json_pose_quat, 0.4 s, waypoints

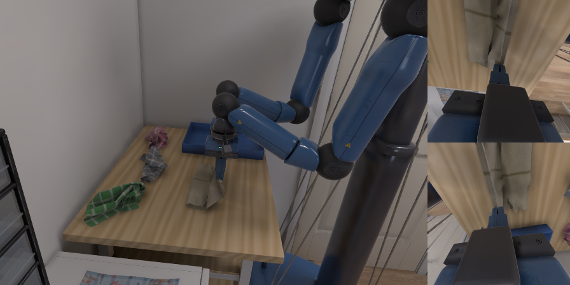R 414 -67 106, 0 0 -100, 99 -11 0, 2. L 427 84 108, 0 0 -100, -99 10 0, 2. Base. Camera 480 828 583, -3 -90 -44, -100 0 6
{"right": {"position": [0.414, -0.067, 0.106], "rotation": [0.001, -0.745, -0.667, 0.002], "gripper": 0.002}, "left": {"position": [0.427, 0.084, 0.108], "rotation": [0.002, 0.670, -0.743, -0.001], "gripper": 0.002}, "base": [0.000, 0.000, 0.000]}

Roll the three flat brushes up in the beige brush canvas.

{"right": {"position": [0.448, -0.072, 0.114], "rotation": [0.000, -0.746, -0.666, 0.002], "gripper": 0.000}, "left": {"position": [0.465, 0.078, 0.117], "rotation": [0.001, 0.670, -0.743, -0.002], "gripper": 0.004}}
